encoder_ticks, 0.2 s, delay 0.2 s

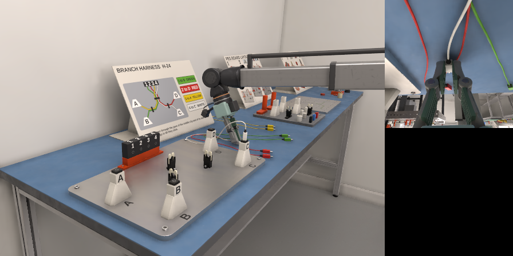R joints -10 85 213 256 5 -110 -169, 864 155 26, -44 0 -90, -1 -100 0, 10. Torso joints 679. Base. Camera 391 1113 383, 54 -79 -29, -82 -57 2
1939,3010,213,256,2102,797,121,10,679,0,0,2048

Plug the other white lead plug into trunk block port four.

1930,3063,178,220,2099,940,236,0,679,0,0,2048
